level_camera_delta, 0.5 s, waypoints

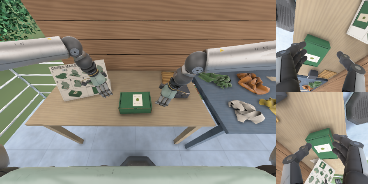R 152 474 364, -17 96 24, -29 18 -94, 59, tips 0 -39 145, 23 38 147, 0 37 147, -23 37 147. L -215 463 430, 20 97 10, -34 -2 94, 85, tips 0 52 145, 23 -51 146, 0 -51 147, -23 -51 147. Base. Head 0 49. Camera 1461, 0 75 66, 100 0 0

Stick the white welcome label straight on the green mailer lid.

done
